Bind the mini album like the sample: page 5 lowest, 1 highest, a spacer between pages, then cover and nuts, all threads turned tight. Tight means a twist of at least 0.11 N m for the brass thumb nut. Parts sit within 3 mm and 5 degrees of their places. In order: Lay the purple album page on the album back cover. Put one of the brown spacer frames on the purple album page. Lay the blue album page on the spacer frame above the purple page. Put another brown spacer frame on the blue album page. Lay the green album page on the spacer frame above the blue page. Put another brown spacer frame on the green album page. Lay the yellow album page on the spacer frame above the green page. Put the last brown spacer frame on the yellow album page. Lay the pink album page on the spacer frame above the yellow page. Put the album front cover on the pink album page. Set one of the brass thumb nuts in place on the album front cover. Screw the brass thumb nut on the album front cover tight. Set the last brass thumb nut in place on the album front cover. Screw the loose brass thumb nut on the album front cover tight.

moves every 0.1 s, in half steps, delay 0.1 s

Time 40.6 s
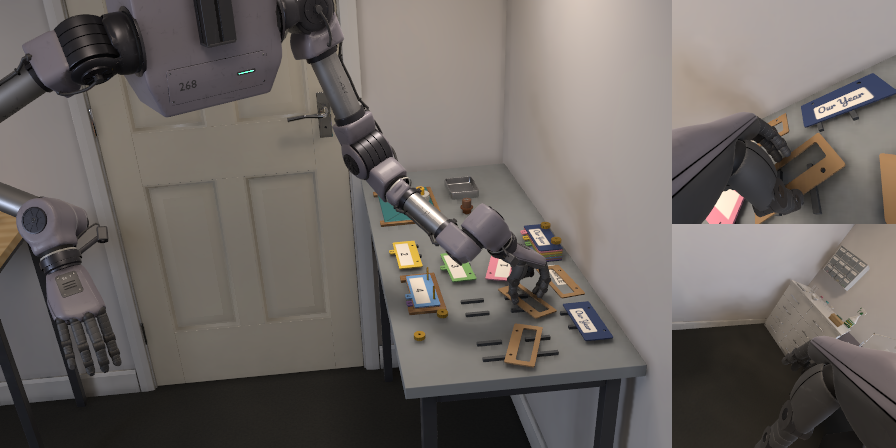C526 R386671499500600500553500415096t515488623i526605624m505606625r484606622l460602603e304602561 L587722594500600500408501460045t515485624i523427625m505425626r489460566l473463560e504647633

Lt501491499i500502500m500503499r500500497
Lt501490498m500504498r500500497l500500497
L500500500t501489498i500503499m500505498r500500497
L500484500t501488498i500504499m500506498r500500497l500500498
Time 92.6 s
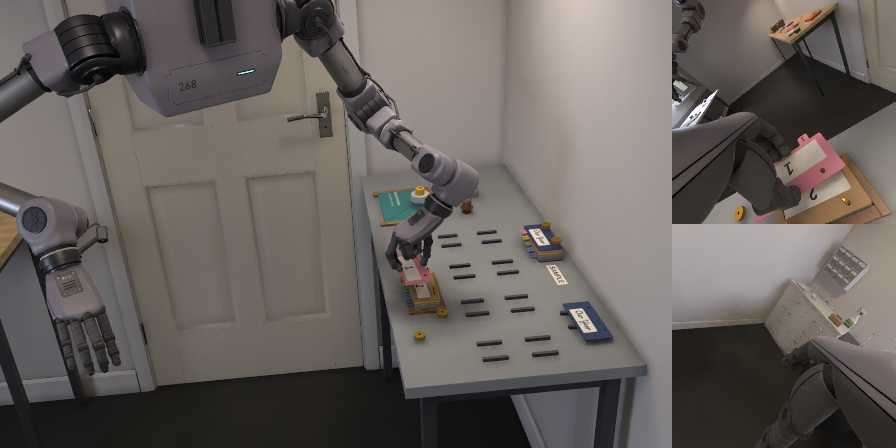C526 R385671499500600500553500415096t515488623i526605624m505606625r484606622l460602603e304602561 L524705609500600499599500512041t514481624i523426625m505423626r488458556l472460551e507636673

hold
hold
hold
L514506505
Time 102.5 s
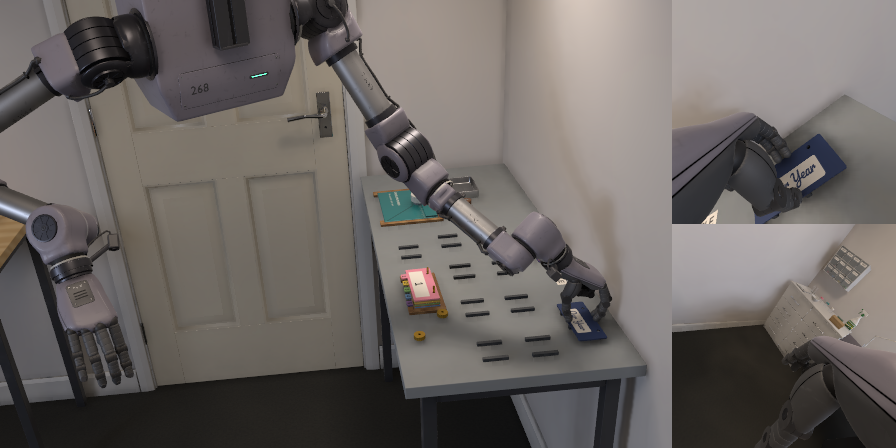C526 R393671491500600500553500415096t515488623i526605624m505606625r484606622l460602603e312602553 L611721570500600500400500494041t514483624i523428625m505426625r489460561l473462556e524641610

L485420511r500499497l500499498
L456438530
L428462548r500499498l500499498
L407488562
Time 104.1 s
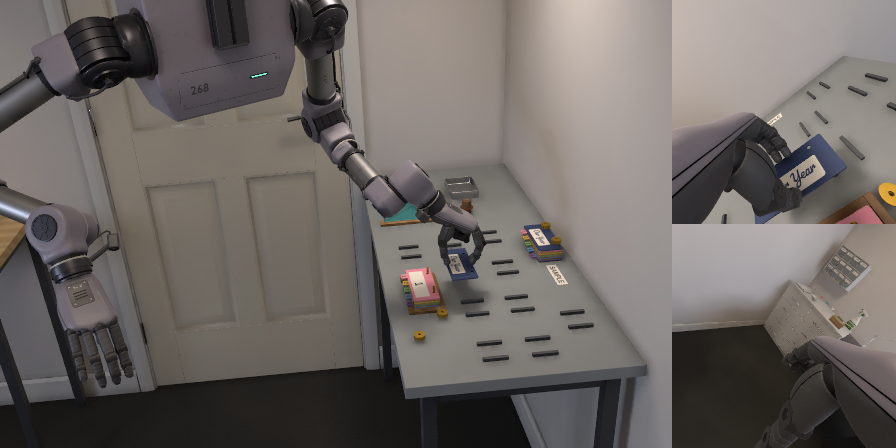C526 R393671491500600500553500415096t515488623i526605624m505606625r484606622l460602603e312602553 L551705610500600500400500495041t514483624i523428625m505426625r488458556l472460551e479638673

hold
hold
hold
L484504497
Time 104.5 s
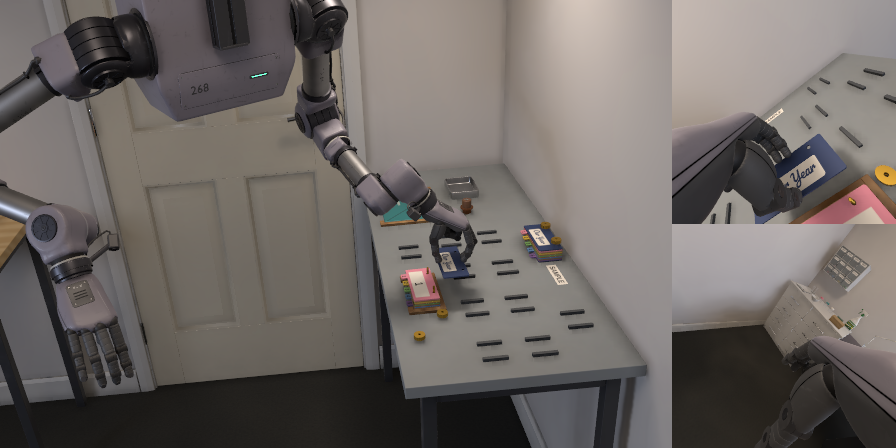C526 R393671491500600500553500415096t515488623i526605624m505606625r484606622l460602603e312602553 L548705612500600500400500495041t514483624i523428625m505426625r488458556l472460551e476636675

L465506495
L447510492
L441510491
L441512491
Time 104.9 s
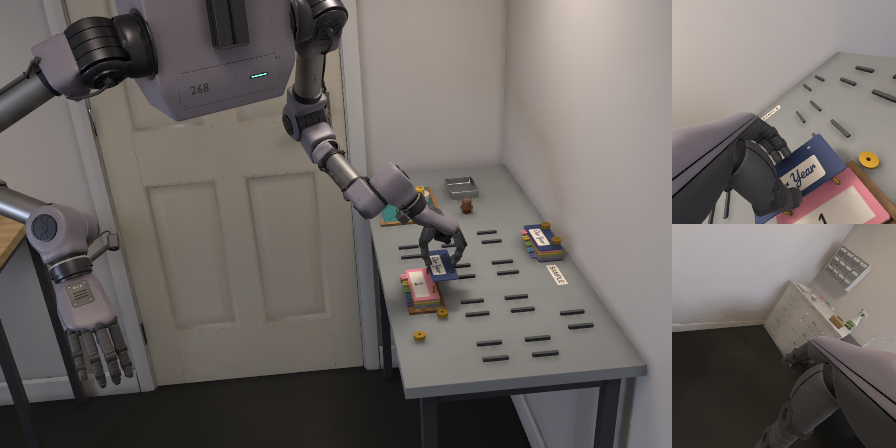C526 R393671491500600500553500415096t515488623i526605624m505606625r484606622l460602603e312602553 L541706611500600500400500495041t514483624i523428625m505426625r488458556l472460551e469637673

L445516493
L468520497
L488522499
L498516500
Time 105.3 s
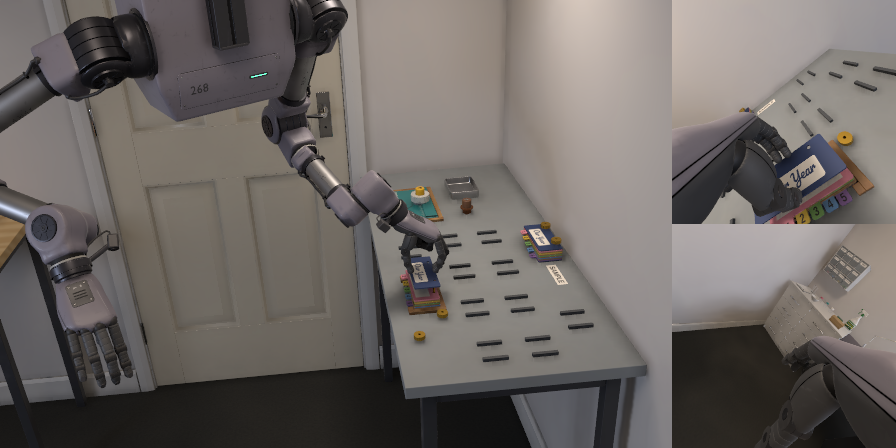C526 R393671491500600500553500415096t515488623i526605624m505606625r484606622l460602603e312602553 L532710610500600500400500495041t514483624i523428625m505426625r488458556l472460551e456636668

L500512500
L500508500
L502508500
hold
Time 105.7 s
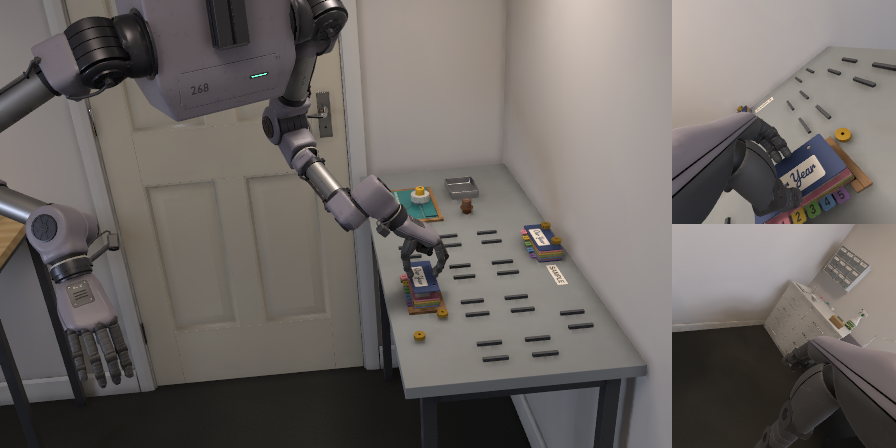C526 R393671491500600500553500415096t515488623i526605624m505606625r484606622l460602603e312602553 L532712610500600500400500495041t514483624i523428625m505426625r488458556l472460551e457637667

hold
hold
L500508500
L500516500
L500516500
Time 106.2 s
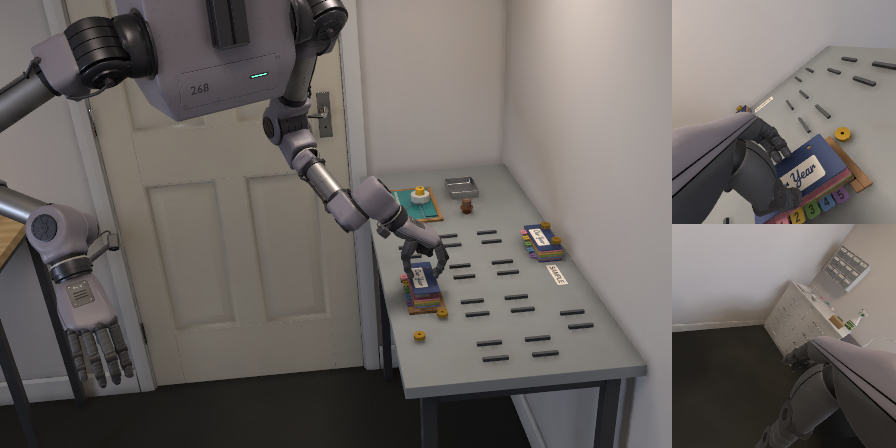C526 R393671491500600500553500415096t515488623i526605624m505606625r484606622l460602603e312602553 L532713610500600500400500495041t514483624i523428625m505426625r488458556l472460551e457637667

L500512500
L502510500
L502508498
L502504500
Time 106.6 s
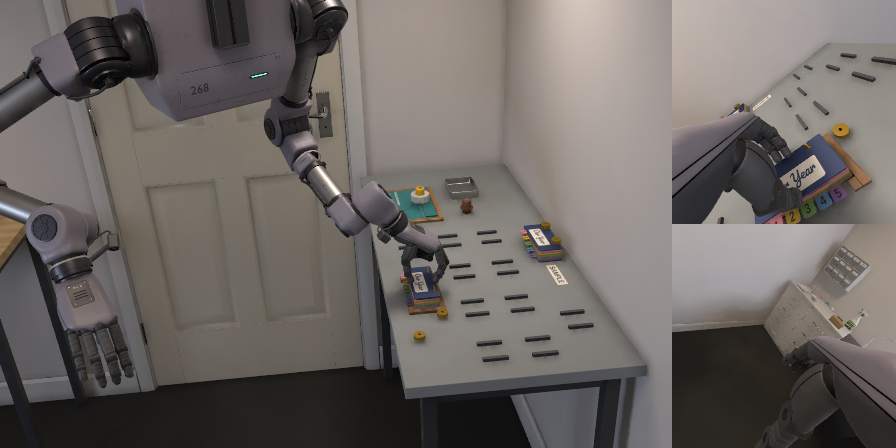C526 R393671491500600500553500415096t515488623i526605624m505606625r484606622l460602603e312602553 L532716610500600500400500495041t514483624i523428625m505426625r488458556l472460551e458637666

L500502504
L498502504
L496502502
L496502500
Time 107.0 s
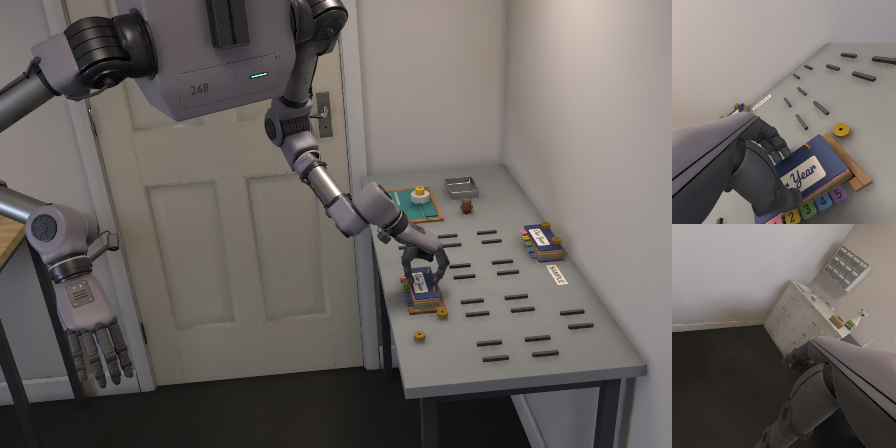C526 R393671491500600500553500415096t515488623i526605624m505606625r484606622l460602603e312602553 L532716610500600500400500495041t514484625i523429625m505427625r488458556l472460551e458637667

L496502496
L500502498
Lm500508498r500499500
L502502502500502500500t502487498i500503500m500505499r500500502l500500501
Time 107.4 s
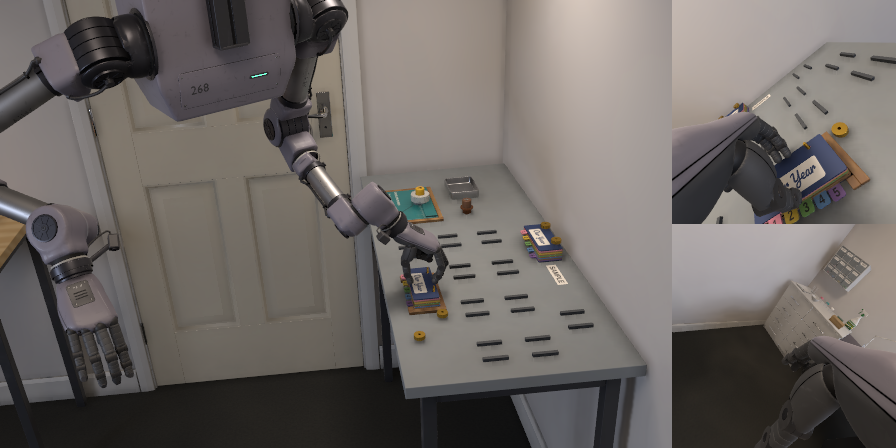C526 R393671491500600500553500415096t515488623i526605624m505606625r484606622l460602603e312602553 L532717610500600500400500495041t514484625i523429625m505426625r488458556l472460551e458638666

Lt502496499i500496500m500498499r500502506l500501504
L500500500500502500500t501502500i501492500m500494500r500502506l500501504
Lt501503500i501492500m500494500r500501506l500501505
Lt500504500i501493500r500501505l500501504
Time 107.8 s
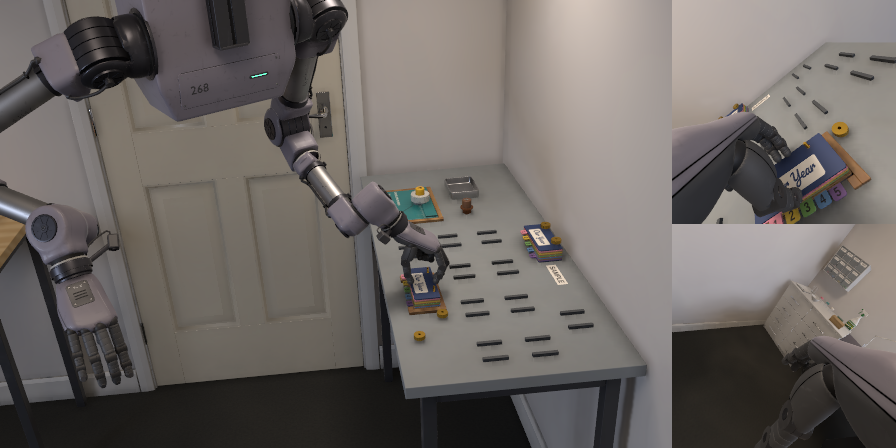C526 R393671491500600500553500415096t515488623i526605624m505606625r484606622l460602603e312602553 L532717610500600500400500496043t515483624i523426625m505424625r489459561l473461555e458637667

Lt500502500i500498500l500501504
L500498500
L500482500
L503466494500502500500
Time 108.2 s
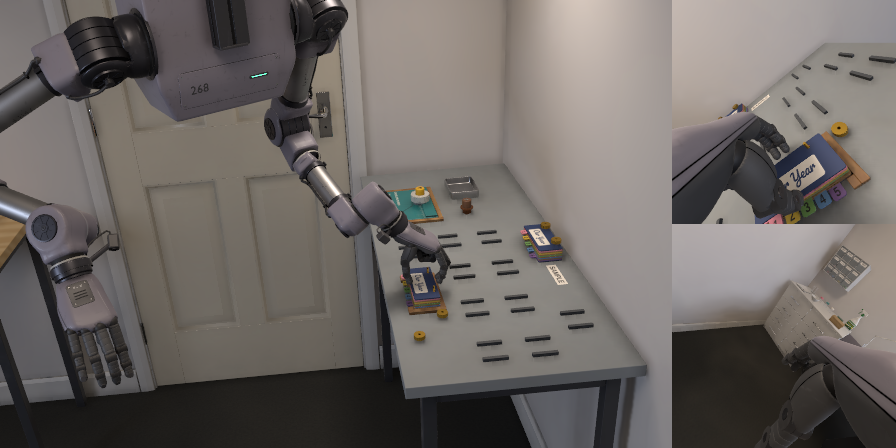C526 R393671491500600500553500415096t515488623i526605624m505606625r484606622l460602603e312602553 L532716610500600500400500496052t515486624i524420625m505420625r489460566l473462560e458637667

L511462465500508500500
L522470430500514500500t500498500i500501500m500501500
L530484405500518500500t500494500i500505500m500505500
L532502403500518500500
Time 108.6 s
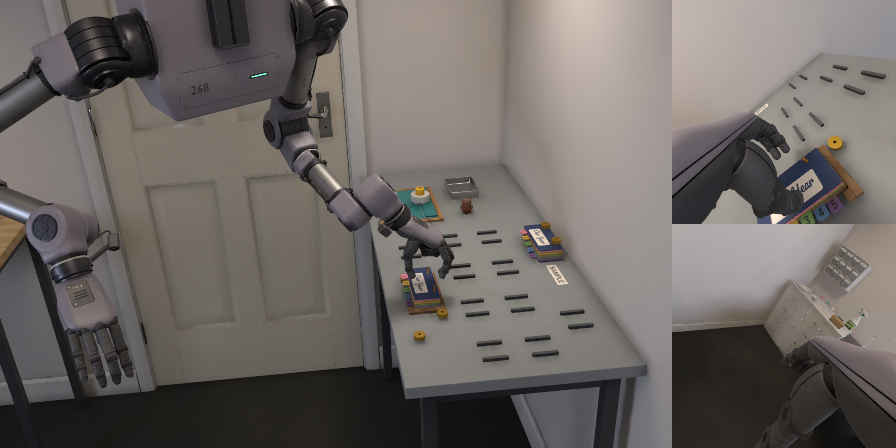C526 R393671492500600500553500415096t515488623i526605624m505606625r484606622l460602603e312602553 L534710603500600500400500501051t515486624i523420625m505420625r489460566l473462560e458639663

L524526424500514500500t500495500i500505500m500505500
L516544451500510500500t500496500i500504500m500505500
L506548479t500499500i500500501m500501500
L503544492t501493499i500503500m500503499r500500499l500500499
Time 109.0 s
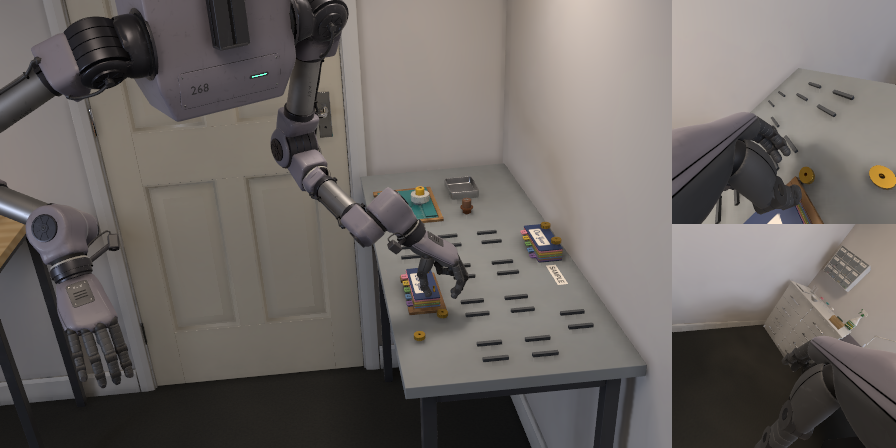C526 R393671491500600500553500415096t515488623i526605624m505606625r484606622l460602603e312602553 L539714587500600501401500512039t515480624i523426625m505427625r489460566l473462560e463646650

L500526500t500499500i500502500m500501500r500500501l500500499
Lt500496499i500503499m500503499r500500499
Lt500502500i500501500m500500501r500500501
Ll500500501
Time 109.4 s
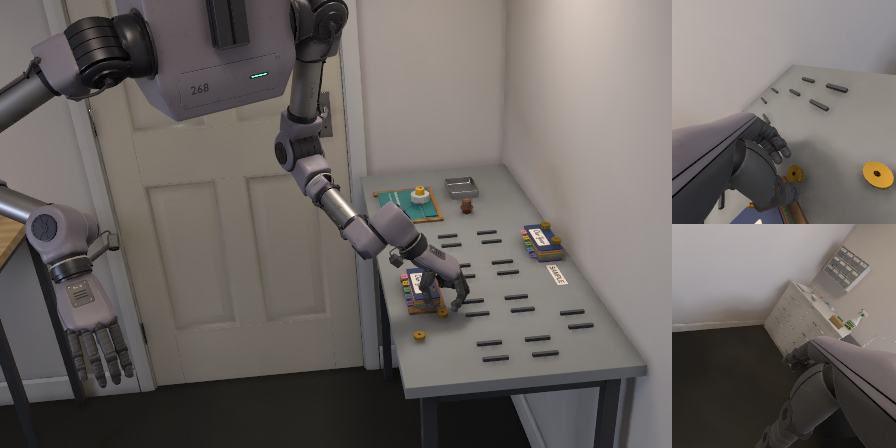C526 R393671491500600500553500415096t515488623i526605624m505606625r484606622l460602603e312602553 L539720586500600500401500512033t515476624i523429625m505429625r489460566l473462559e464647649

hold
L500508498
L498514498
L498518496
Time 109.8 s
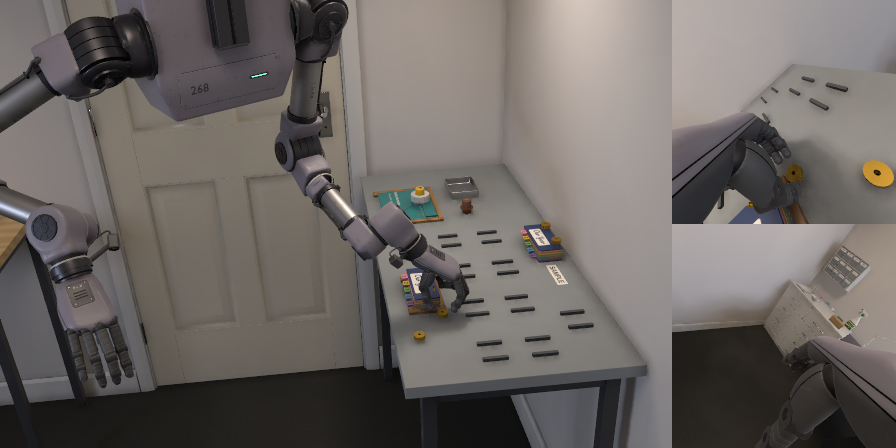C526 R393671491500600500553500415096t515488623i526605624m505606625r484606622l460602603e312602553 L539721586500600500401500512034t515478624i523429625m505428626r489460566l473462560e464647649

L498516498t500499501i500501500m500502500
L500510498t500496501i500505500m500506500
L500504500t500492500i499508500m500509500
Lt500490500i499510500m500510500
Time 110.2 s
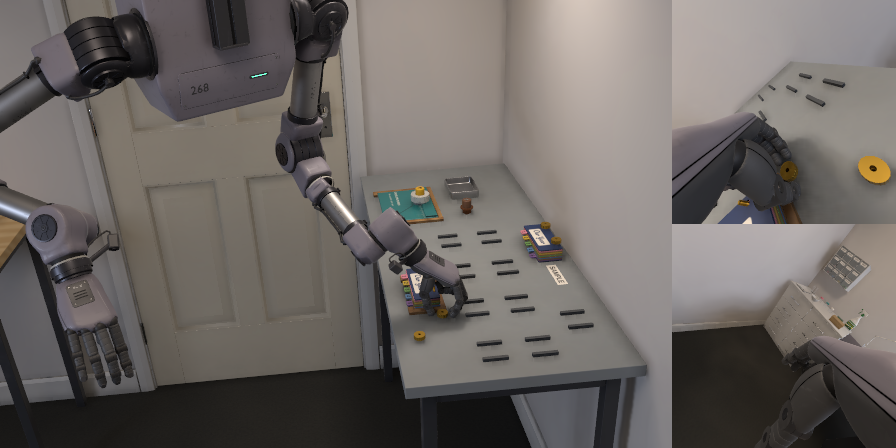C526 R393671491500600500553500415096t515488623i526605624m505606625r484606622l460602603e312602553 L539724586500600500401500512029t515475625i522432625m505432626r489460566l473462560e465647648

Lt500495500i500505500m500506500
Lt500500499i500501499m500501499
Lt501491497i500504499m500503498r500500498l500500499
Lt502482494i499508497m500507496r500500497l500500497
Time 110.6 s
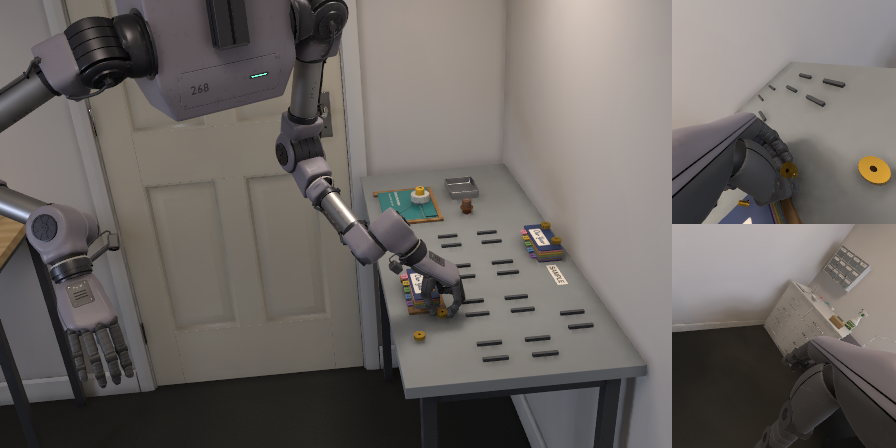C526 R393671491500600500553500415096t515488623i526605624m505606625r484606622l460602603e312602553 L539724586500600500401500512020t515472625i522437625m505438625r489460566l473462560e465647648

Lt502477492i499511496m500510495r500500497
L500496500t502479493r500500497l500500497
L500480500i499512496m500510496r500500497l500500498
L500460500r500500497l500500498
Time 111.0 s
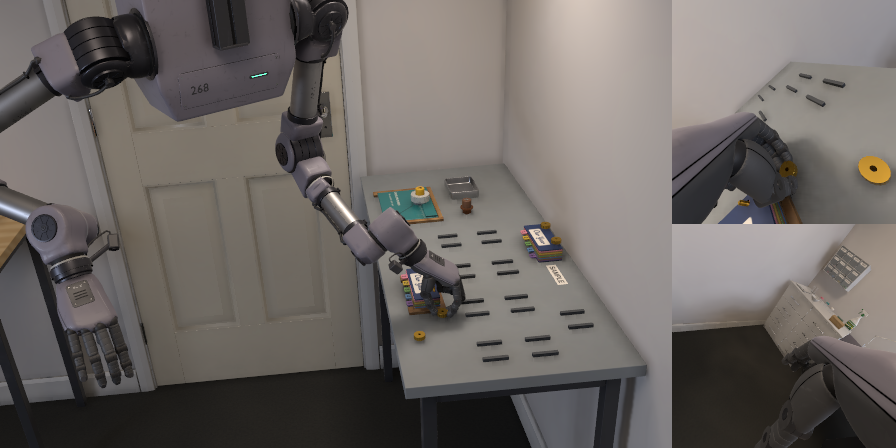C526 R393671491500600500553500415096t515488623i526605624m505606625r484606622l460602603e312602553 L539723586500600500401500512016t515469624i522437625m505439624r489460562l473462556e465647648

L498436504500490500500m500509497r500500497l500500498
L495426510500476500500
L490438519500450500500r500499497l500499498
L486464527500430500500
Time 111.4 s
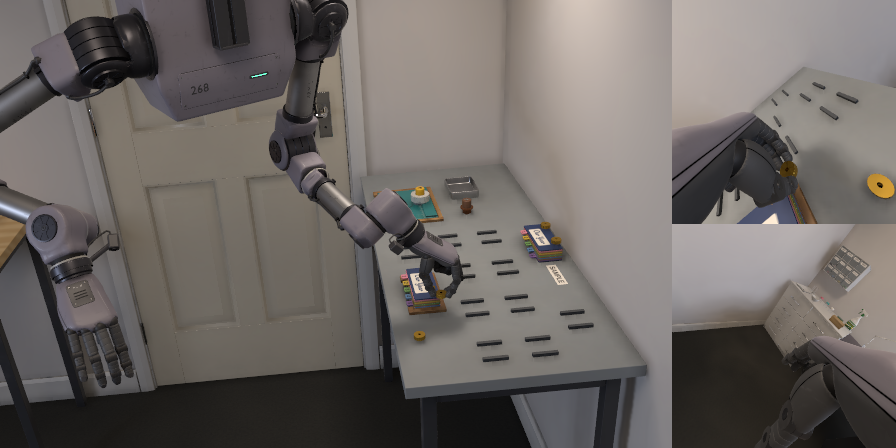C526 R393671491500600500553500415096t515488623i526605624m505606625r484606622l460602603e312602553 L538710587500600500400500501016t515469624i522437625m505440625r489460559l473462554e461646648

L483484532500418500500
L483494534500414500500t503479493r500499499l500499498
L485500531502416500500
L485502531502416500500
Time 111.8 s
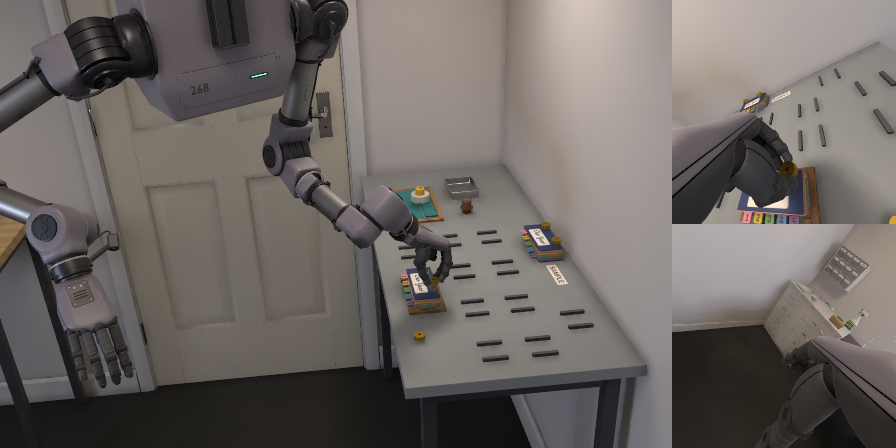C526 R393671491500600500553500415096t515488623i526605624m505606625r484606622l460602603e312602553 L535707594500600499415499447016t515469624i522437625m505440625r488459557l472461552e458647642

L485502531502418500500r500499499l500499499
L484502529502426502500
L488500523502442502500
L493500515502460500500
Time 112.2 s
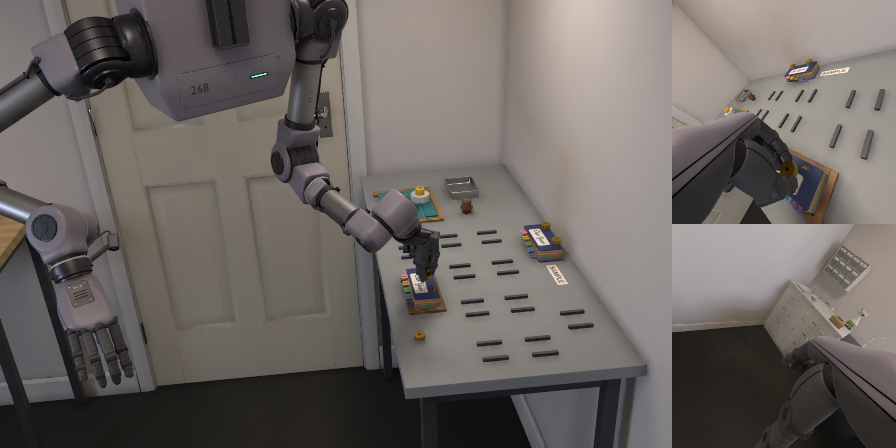C526 R393671491500600500553500415096t515488623i526605624m505606625r484606622l460602603e312602553 L531707600500600499455500411016t515469624i522437625m505440625r488457556l472460551e463649636

L497500508502478500500
hold
hold
hold
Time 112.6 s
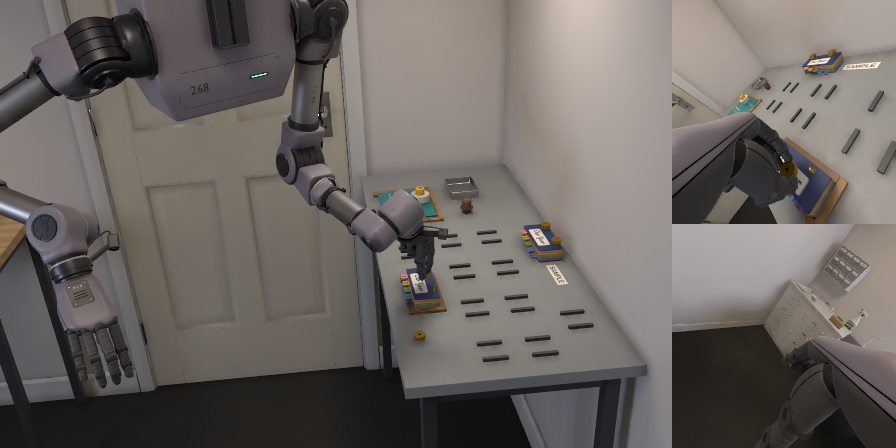C526 R393671491500600500553500415096t515488623i526605624m505606625r484606622l460602603e312602553 L531707602500600500467500405016t515469624i522437625m505440625r488457556l472460551e466650635

L516508497
L528514494
L529518492
L520518494
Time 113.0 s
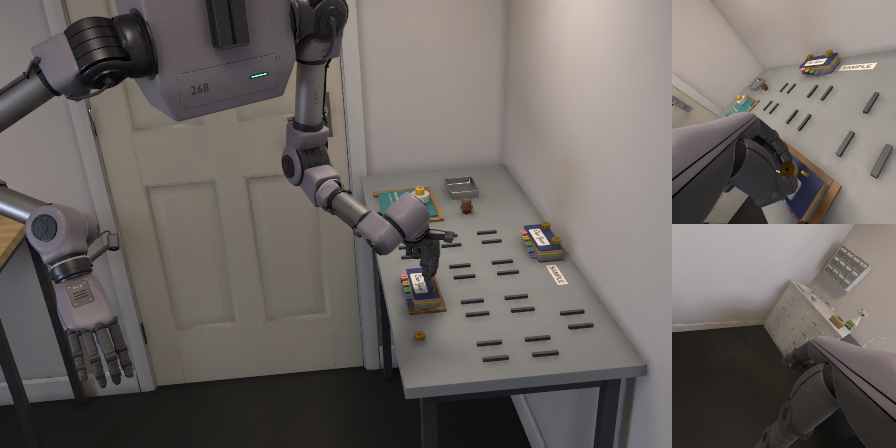C526 R393671491500600500553500415096t515488623i526605624m505606625r484606622l460602603e312602553 L535709601500600500467500406016t515469624i522437625m505440625r488457556l472460551e469650635

L510516497
L504512500
L500512500
L498510498
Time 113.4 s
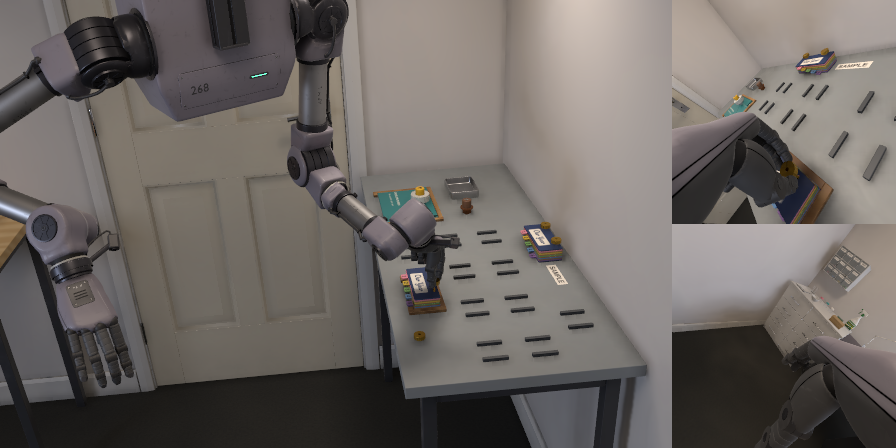C526 R393671491500600500553500415096t515488623i526605624m505606625r484606622l460602603e312602553 L536712600500600500467500406016t515469624i522437625m505440625r488457556l472460551e472651634

hold
L500502500
hold
hold
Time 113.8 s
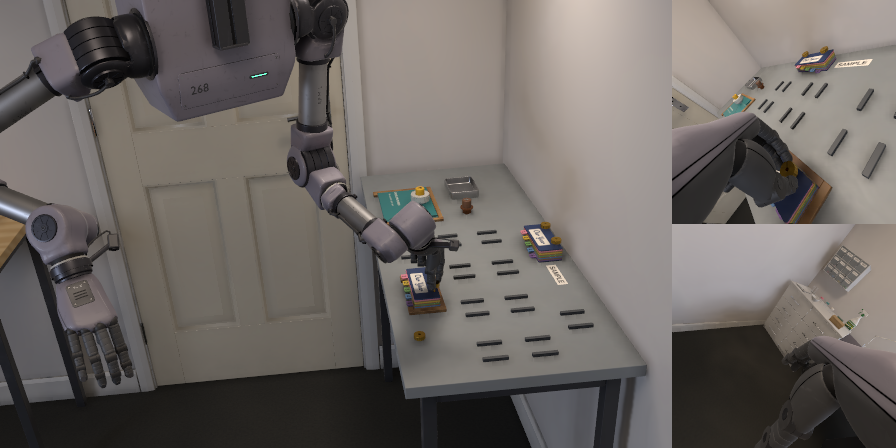C526 R393671491500600500553500415096t515488623i526605624m505606625r484606622l460602603e312602553 L536713600500600500467500406016t515469624i522437625m505440625r488457556l472460551e472651634

L500504500
L500508500
L500510500
L500510500500506500500
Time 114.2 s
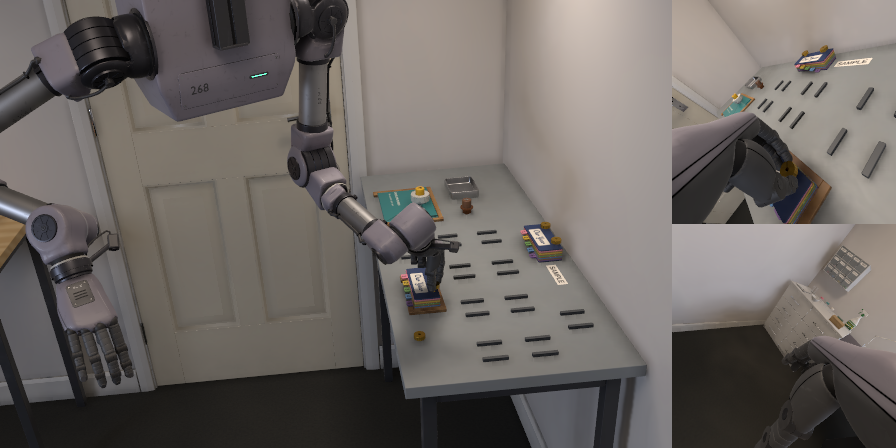C526 R393671491500600500553500415096t515488623i526605624m505606625r484606622l460602603e312602553 L536714600500600500467500406016t515469624i522437625m505440625r488457556l472460551e472651634

L500506500498544500500
L500504500498584500500
L500502500500610500500
L500502500500614500500
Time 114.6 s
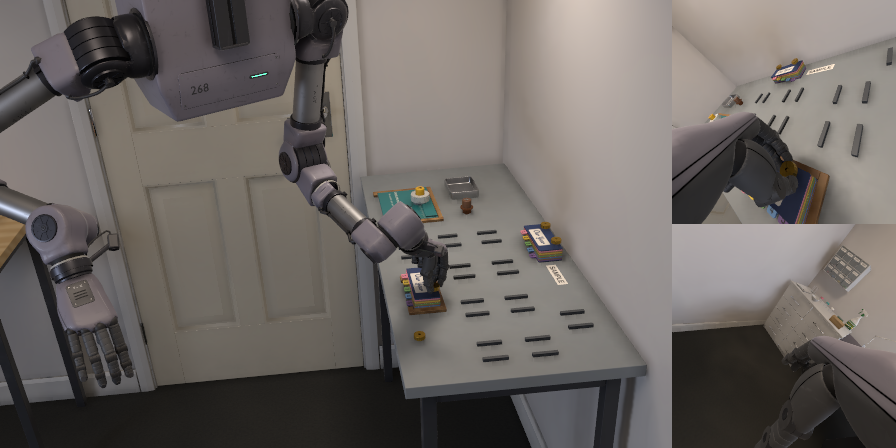C526 R393671491500600500553500415096t515488623i526605624m505606625r484606622l460602603e312602553 L536715600500600500435500424016t515469624i522437625m505440625r488457556l472460551e467650638

L500500500500614498500
L500500500498612498500
L500502500498614500500
L502500500498616500500
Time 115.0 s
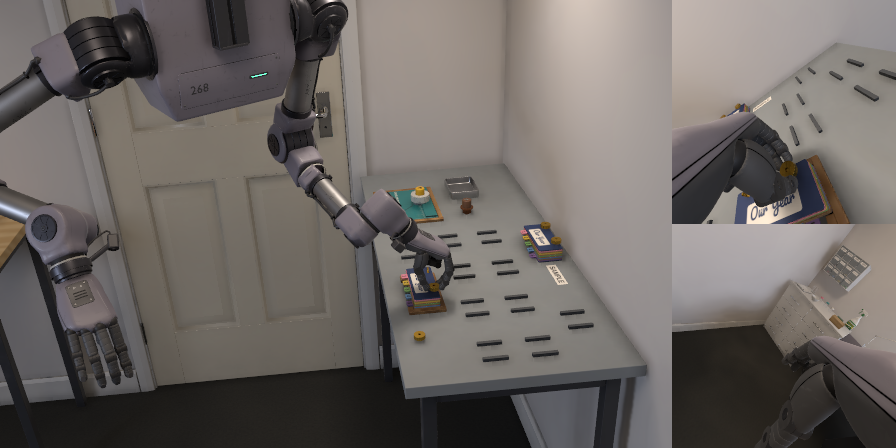C526 R393671491500600500553500415096t515488623i526605624m505606625r484606622l460602603e312602553 L536715600500600501400500494016t515469624i522437625m505440625r488457556l472460551e460644655

L500500500498612500500
L500500500498614500500
L500500500498610500500
L500500500498610500500
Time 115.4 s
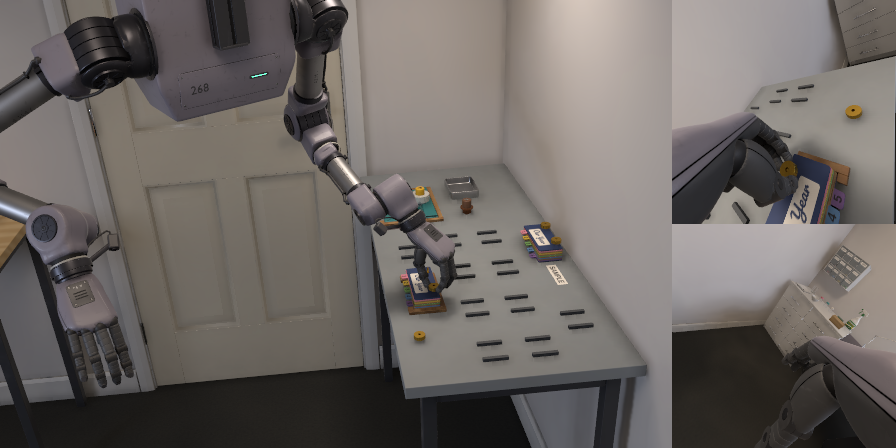C526 R393671491500600500553500415096t515488623i526605624m505606625r484606622l460602603e312602553 L536715600500600501426499567016t516469624i522437625m505440625r488457556l472460551e469637673

L500500500498608500500
L500502500498608500500
L500502500500610502500
L498500502500614502500
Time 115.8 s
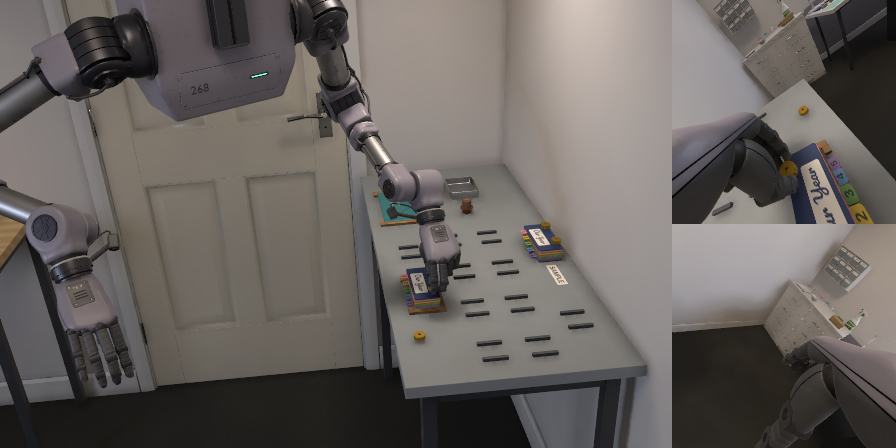C526 R393671491500600500553500415096t515488623i526605624m505606625r484606622l460602603e312602553 L536715600501600500491500600016t516469624i522437625m505440625r488457556l472460551e492630683

L498500502500614502500
L498500502500614502500
L500500500500616502500
L500500500500616502500
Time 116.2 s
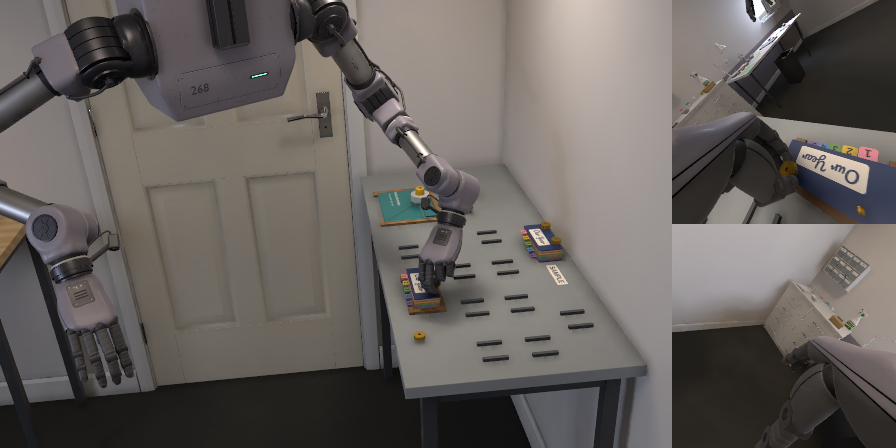C526 R393671491500600500553500415096t515488623i526605624m505606625r484606622l460602603e312602553 L536715600501600500564499576016t516469624i522437625m505440625r488457556l472460551e512629677

L500502500502616502500
L500502500502610502500t501482494i499511497m500507497
L500500500502580502500t500492498i500504499m500503499
L500500500502538502500t500501500i500499500m500499500
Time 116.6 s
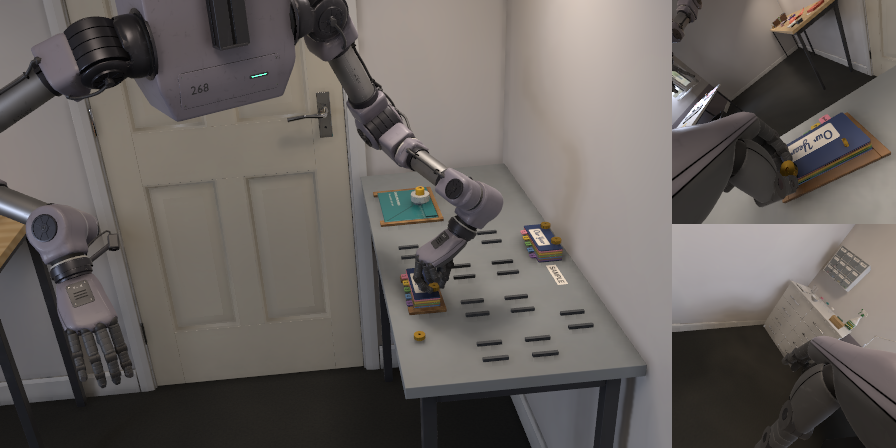C526 R393671491500600500553500415096t515488623i526605624m505606625r484606622l460602603e312602553 L536715600500600499600500509016t516469624i522437625m505440625r488457556l472460551e513640659

hold
Lt500501500
Li500499500m500499500
Lt500502500i500498500m500498500
Lt500506500i501494500m500492500r500501502l500501502
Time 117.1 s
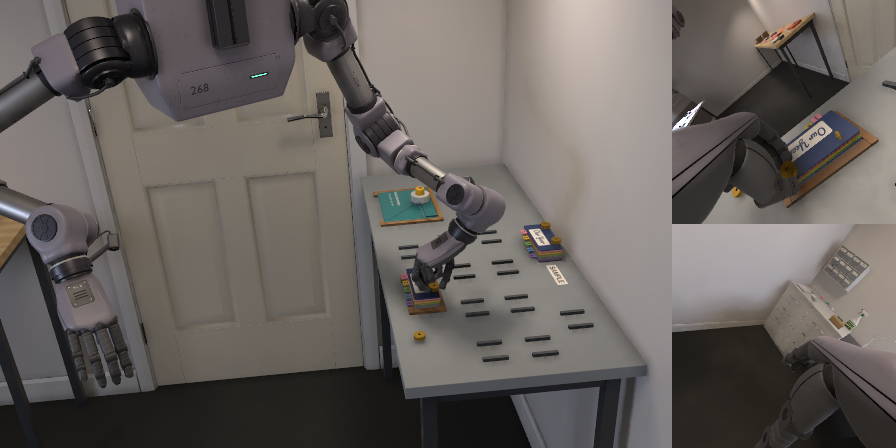C526 R393671491500600500553500415096t515488623i526605624m505606625r484606622l460602603e312602553 L536715600500600500600500501020t516472624i522435625m505438625r488457556l472460551e511642654

Lm500491500r500501505l501502505
Lt500503500i500497500m500494500r500503506l501503506
L500496500500486500500r500502506l500501505
L500490500500468500500m500501500r500501505l500500504
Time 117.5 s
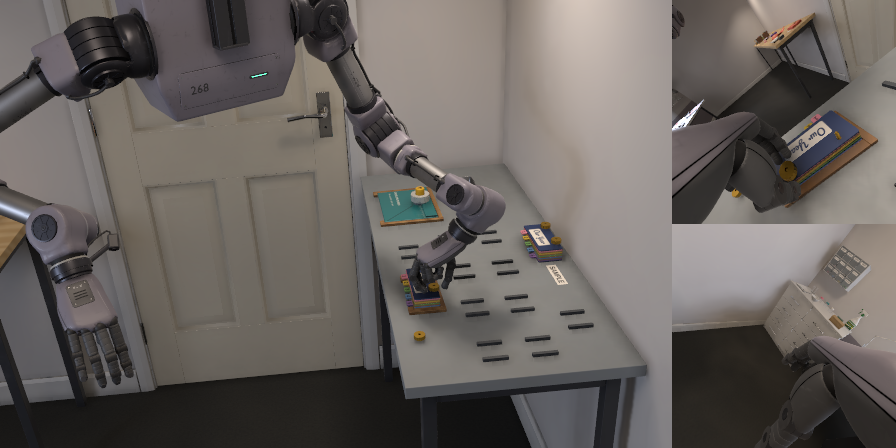C526 R393671491500600500553500415096t515488623i526605624m505606625r484606622l460602603e312602553 L536715600500600500600500501032t516477624i523430625m505429625r489460561l473463556e511643654

L500490502500438500500t499500500
L500496502500408500500r500500502
L498500502500390500500
L498500502498386500500
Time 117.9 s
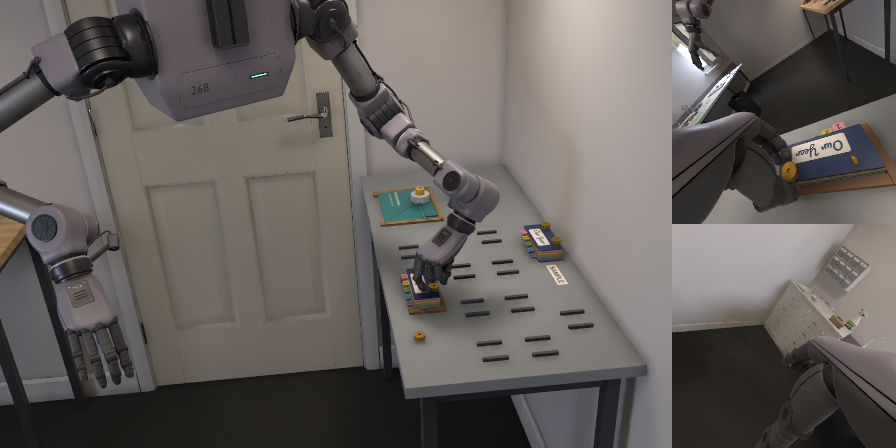C526 R393671491500600500553500415096t515488623i526605624m505606625r484606622l460602603e312602553 L536714600500600501587499549032t515477624i523430625m505430625r489460565l473462559e515636665

L498498500498382500500
L500500500498384500500
L500500498498384498500
L498500498498390498500
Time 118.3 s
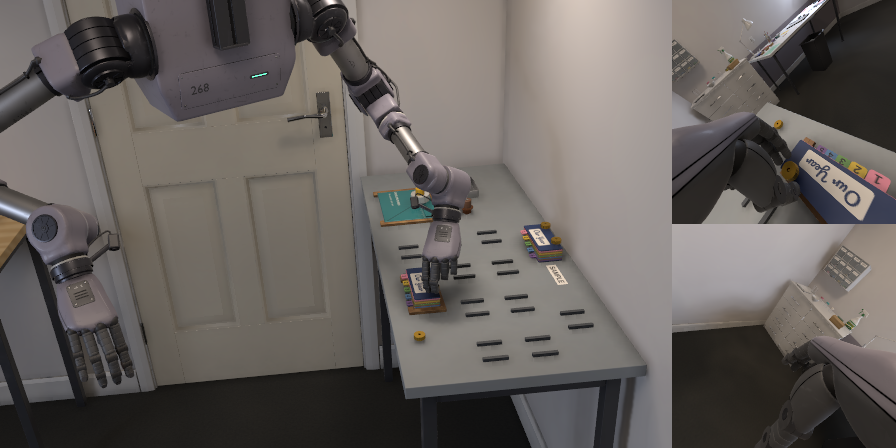C526 R393671491500600500553500415096t515488623i526605624m505606625r484606622l460602603e312602553 L536714600499600501525499597032t515477624i523430625m505431625r489460566l473462559e510626682

L498498498498390498500
L500500500500390498500
L500500498500388496500
L498500498500390496500
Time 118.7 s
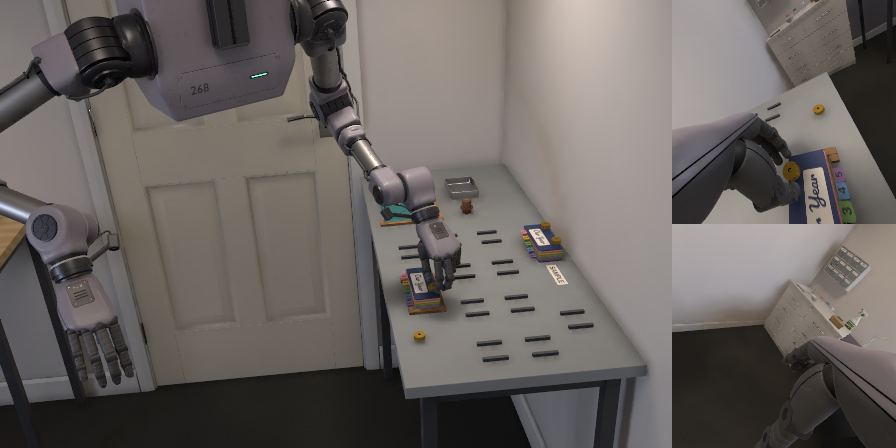C526 R393671491500600500553500415096t515488623i526605624m505606625r484606622l460602603e312602553 L536714600498600500449499586032t515477624i523430625m505431625r489460566l473462559e485631682

L498500498502388498500
L500500498502386498500
L502500498502384498500
L500500498502386498500
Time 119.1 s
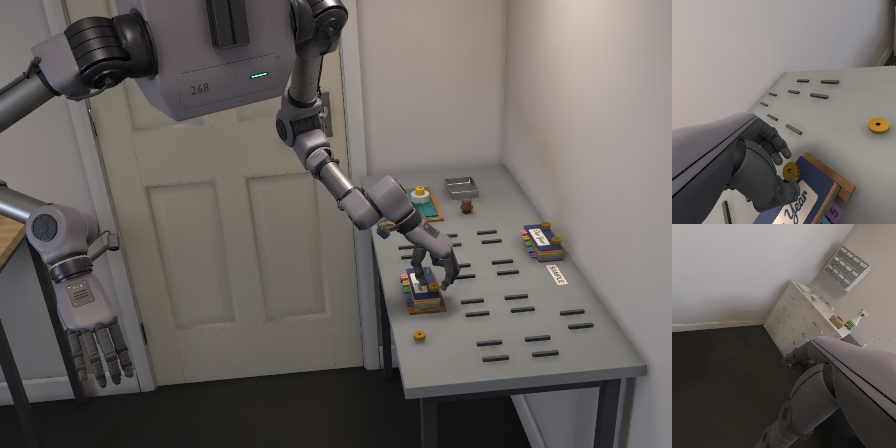C526 R393671491500600500553500415096t515488623i526605624m505606625r484606622l460602603e312602553 L536714600499600500403499525032t515477624i523430625m505431625r489460566l473462559e465639668

L500500500502384498500
L500500498502384500500
L500500498502382500500
L502500498502382500500
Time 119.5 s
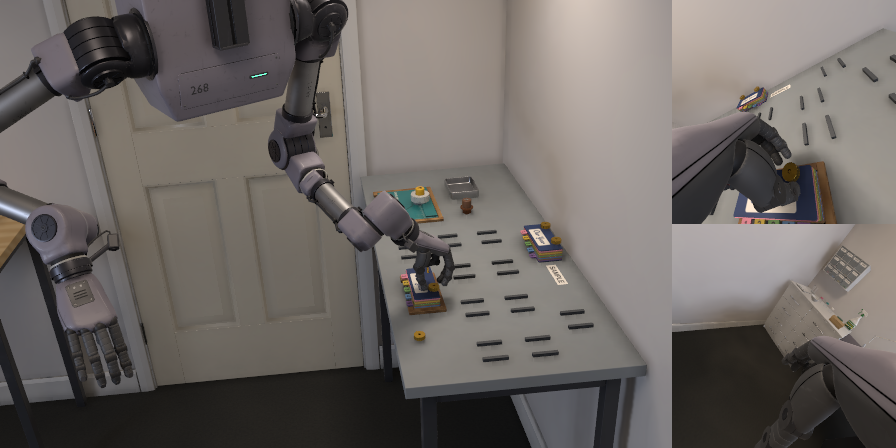C526 R393671491500600500553500415096t515488623i526605624m505606625r484606622l460602603e312602553 L536714600500600499415499447032t515477624i523430625m505431625r489460566l473462559e461646649

L500500500504400502500
L500502500504428502500
L498504500502458502500t500497500i500503500m500503500
L498506500502482502500t500493500i499507500m500507500
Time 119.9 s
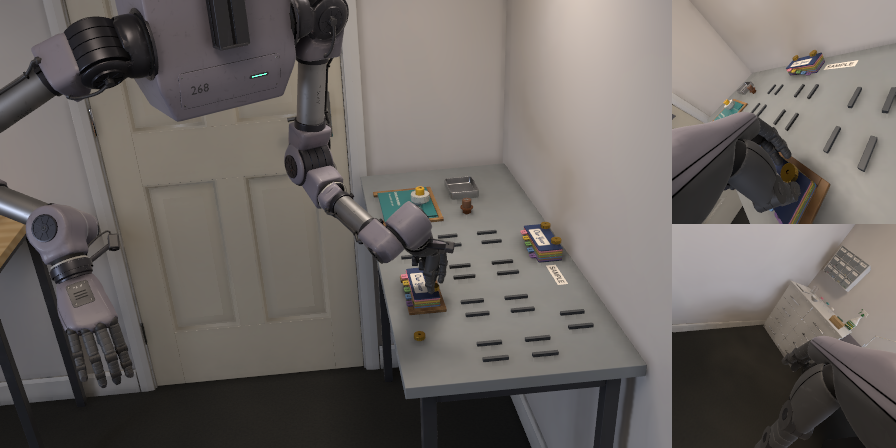C526 R393671491500600500553500415096t515488623i526605624m505606625r484606622l460602603e312602553 L537714600501600499462500407032t515477624i523430625m505431625r489460566l473462559e471651635

Lt500490500i499509500m500510500
Lt500493500i500505500m500505500
L500500500500508500500t500502500i500505500m500502500
L500502500500524500500t501494498i500503499m500503498
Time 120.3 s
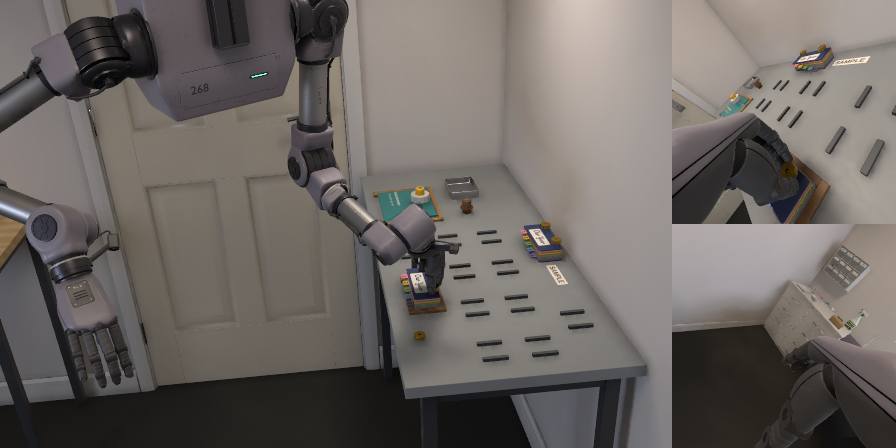C526 R393671491500600500553500415096t515488623i526605624m505606625r484606622l460602603e312602553 L536715600500600500466500406019t515471625i522437626m505437626r489460566l473462559e472651634

L500504500500550500500t502483494i499508497m500509496r500499498l500500498
L500502500500580500500t503472490i499511496m500512495r500500497
L498500502500600500500t503472489i499512495m500513494r500500497l500500498
L498500502500608498500i499512495r500500497l500500498
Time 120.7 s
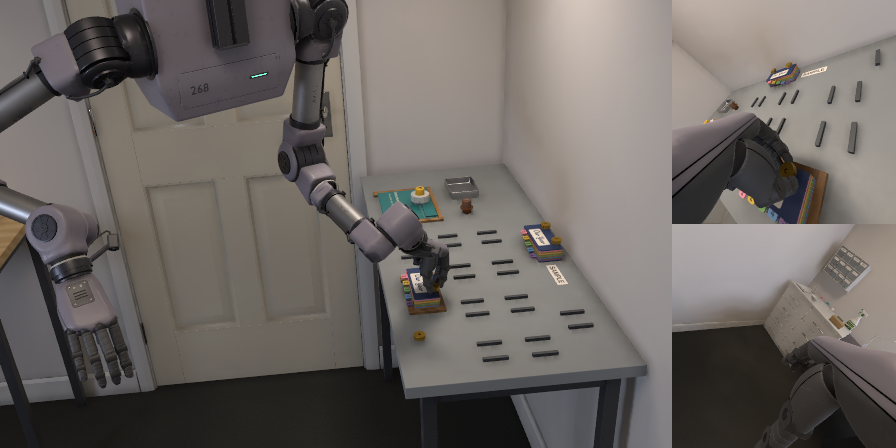C526 R393671491500600500553500415096t515488623i526605624m505606625r484606622l460602603e312602553 L536715600499600500430500428016t515469624i522439625m505439625r489460563l473462557e467649639

L500500502498608498500t502473490m500514494r500500497l500500498
L500500502498608500500r500500497l500500498
L500500502498610500500i499512496r500499497l500500498
L500500502498608500500
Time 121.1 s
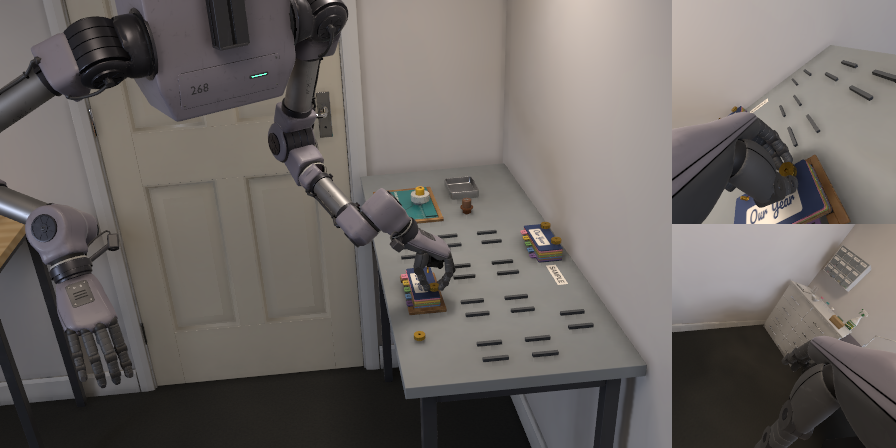C526 R393671491500600500553500415096t515488623i526605624m505606625r484606622l460602603e312602553 L536715600499600501400499496016t515469624i522439624m505439625r489460560l473462555e460643656

L500500502498608500500r500499498l500499498
L502500502498608500500
L502500502498610500500r500499498l500499498
L502500502498610500500
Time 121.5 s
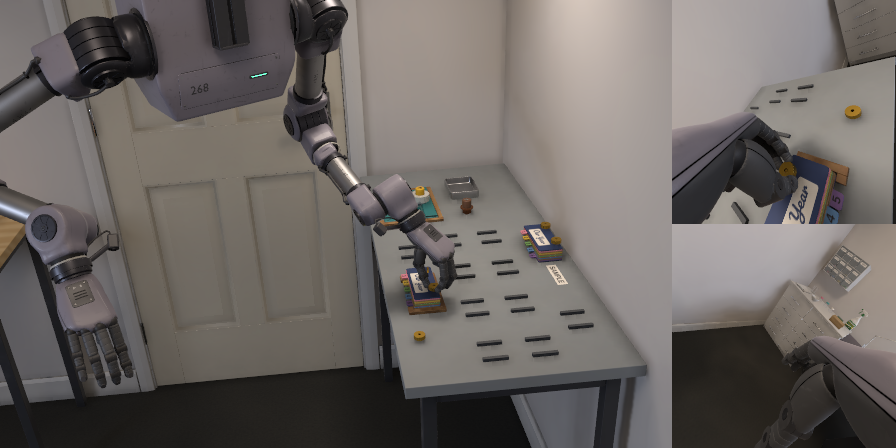C526 R393671491500600500553500415096t515488623i526605624m505606625r484606622l460602603e312602553 L536715600500600501425499566016t515469624i522439625m505439625r488459557l473461553e469637673

L502500502498608500500
L502500502498610500500t501474490r500499499l500499499
L502500500500612502500
L502500500500610502500
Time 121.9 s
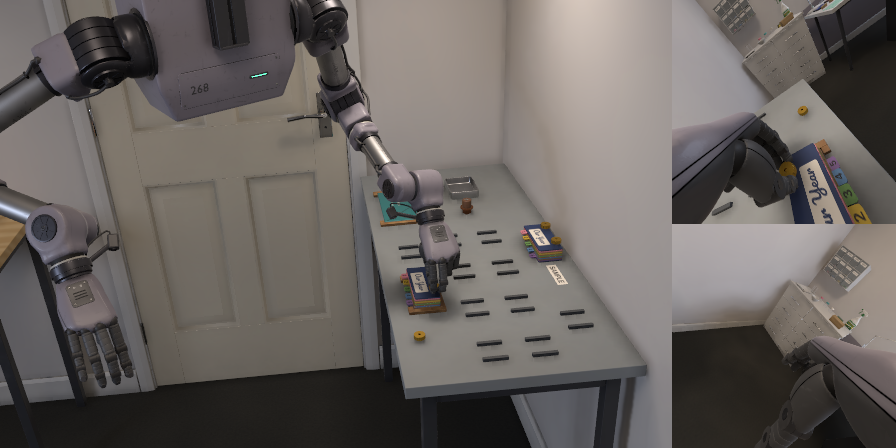C526 R393671491500600500553500415096t515488623i526605624m505606625r484606622l460602603e312602553 L536715600501600500491500600016t515469624i522439625m505438625r488457556l472460551e492630683

L502500500500610502500
L502500498500610502500
L502500498500610504500
L502500498500612504500
